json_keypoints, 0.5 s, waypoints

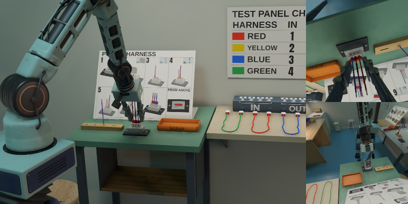R 614 1 70, 53 14 -83, -24 97 0, 33. Base. Camera -972 -956 699, 84 46 -30, 47 -88 -5
{"arm": {"points": [550.4, -15.4, 169.6, 621.0, -24.8, 69.5, 608.0, 26.5, 69.5]}, "base": [0.0, 0.0, 0.000]}

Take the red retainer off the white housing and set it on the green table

{"arm": {"points": [555.1, -14.2, 185.1, 624.3, -16.5, 85.1, 614.5, 22.2, 85.4]}, "base": [-0.5, 0.0, 0.000]}
